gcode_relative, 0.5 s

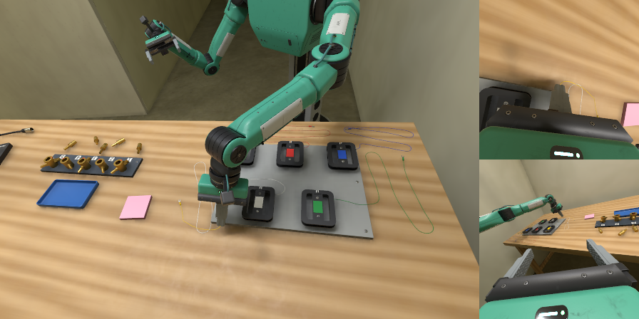R 574 -230 185, 39 91 -16, 90 -41 -14, 110. L 883 431 44, 37 7 -92, 63 -75 20, 0. Camera 1004 724 586, -40 -55 -74, -71 70 -13

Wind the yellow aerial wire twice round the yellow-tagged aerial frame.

T1 G91 G1 X-0.6 Y-0.2 Z0.1
T2 G91 G1 X-24.4 Y24.0 Z10.5 A-2.5 B4.9 C5.4 S1.5
